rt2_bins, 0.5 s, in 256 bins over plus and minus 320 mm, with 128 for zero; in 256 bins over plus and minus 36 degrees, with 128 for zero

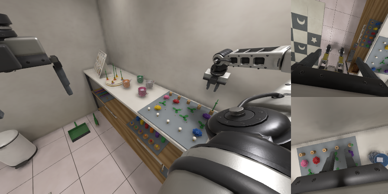R 183 -724 204, 0 -37 -93, -100 -1 0, 30. L 404 -14 373, 0 0 -100, 0 -100 0, 110. Base. Head -45 35. Camera 102 -62 504, 58 -58 -57, -71 -71 0

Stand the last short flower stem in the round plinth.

0 108 121 118 126 128 106 185 128 128 128 128 128 128 0 128 128 128 128 128
